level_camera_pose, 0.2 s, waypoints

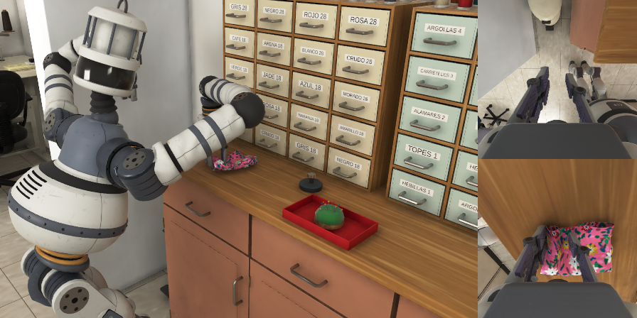R -70 581 1341, 5 100 2, 90 -6 43, 39. L -372 431 1544, 0 100 0, 68 0 -73, 30. Camera 1462, 0 40 92, 100 0 0
R482645585505600502590494543039 L407608636500600500568500427030

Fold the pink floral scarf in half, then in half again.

R482646585505600502590495543045
